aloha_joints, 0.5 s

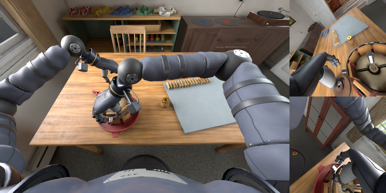R joints 89 10 -88 112 96 -55 -9, 305 141 182, -1 1 -100, -33 94 1, 38, tips 15 21 125, 24 73 125, 6 75 125, -10 42 59, -22 41 53. L joints 66 51 -58 104 93 -72 -22, 515 165 177, -1 0 -100, -36 93 0, 41, tips 15 -20 124, 24 -75 126, 6 -75 125, -10 -42 59, -22 -40 54. Torso joints 616. Base. Camera 124 2 569, 60 1 -80, 2 -100 0
[1.159, 0.895, -1.005, 1.814, 1.622, -1.260, -0.382, 0.42, 0.015, -0.020, 0.124, 0.024, -0.075, 0.126, 0.006, -0.075, 0.125, -0.010, -0.042, 0.059, -0.022, -0.040, 0.054, 1.560, 0.177, -1.533, 1.953, 1.673, -0.954, -0.159, 0.40, 0.015, 0.021, 0.125, 0.024, 0.073, 0.125, 0.006, 0.075, 0.125, -0.010, 0.042, 0.059, -0.022, 0.041, 0.053, 0.616, 0.000, 0.000, 0.000]

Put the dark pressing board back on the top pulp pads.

[1.077, 0.869, -0.986, 1.588, 1.663, -1.152, -0.350, 0.66, 0.015, -0.007, 0.124, 0.024, -0.087, 0.125, 0.006, -0.086, 0.125, -0.010, -0.041, 0.064, -0.022, -0.040, 0.058, 1.568, 0.487, -1.507, 2.049, 1.710, -0.927, -0.049, 0.70, 0.015, 0.006, 0.125, 0.024, 0.089, 0.125, 0.006, 0.088, 0.126, -0.010, 0.041, 0.065, -0.021, 0.040, 0.058, 0.615, 0.000, 0.000, 0.000]
